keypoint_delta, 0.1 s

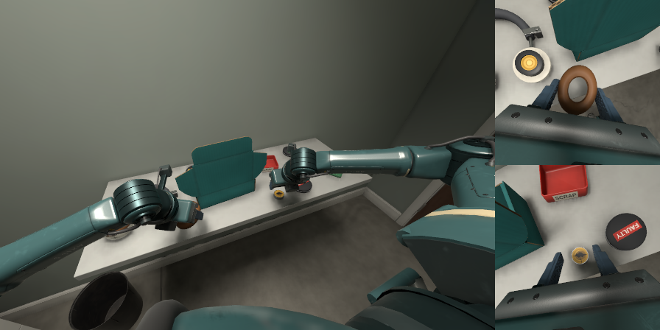R 120 440 447, -10 86 49, 98 0 19, 56. L -172 411 300, 8 86 50, 99 0 -15, 67. Base. Head -23 38. Camera 498, 0 61 79, 100 0 0

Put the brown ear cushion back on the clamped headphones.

R500500500500500500500500500 L445500507503501488518499504 B500500500
